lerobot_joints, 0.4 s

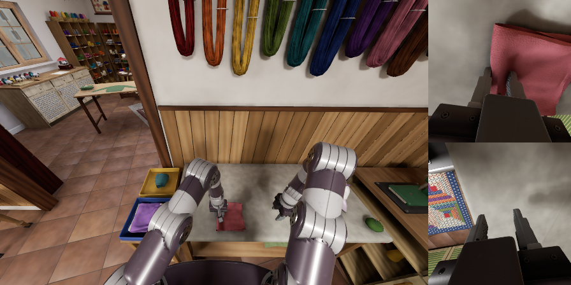R joints 26 53 -12 127 -157 -11 41, 389 -322 970, 4 5 -100, 100 0 4, 46. L joints -29 72 -10 103 24 13 3, 426 -26 875, -1 -11 -99, -5 -99 11, 28. Torso joints 836. Base. Camera 40 11 1724, 78 0 -63, 0 -100 1
{"right_j1.pos": 26.2, "right_j2.pos": 52.8, "right_j3.pos": -11.7, "right_j4.pos": 127.4, "right_j5.pos": -157.3, "right_j6.pos": -11.3, "right_j7.pos": 41.4, "right_grip.pos": 49, "left_j1.pos": -28.8, "left_j2.pos": 71.9, "left_j3.pos": -10.0, "left_j4.pos": 103.3, "left_j5.pos": 24.0, "left_j6.pos": 12.9, "left_j7.pos": 2.6, "left_grip.pos": 30, "t1.pos": 835.6, "forward.pos": 0.0, "left.pos": 0.0, "turn_left.pos": 0.0}

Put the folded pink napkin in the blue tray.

{"right_j1.pos": 26.2, "right_j2.pos": 52.9, "right_j3.pos": -11.7, "right_j4.pos": 127.2, "right_j5.pos": -157.5, "right_j6.pos": -11.4, "right_j7.pos": 41.6, "right_grip.pos": 49, "left_j1.pos": -27.6, "left_j2.pos": 71.7, "left_j3.pos": -9.0, "left_j4.pos": 103.0, "left_j5.pos": 41.6, "left_j6.pos": 13.3, "left_j7.pos": -16.1, "left_grip.pos": 20, "t1.pos": 835.4, "forward.pos": 0.1, "left.pos": 0.0, "turn_left.pos": 0.0}
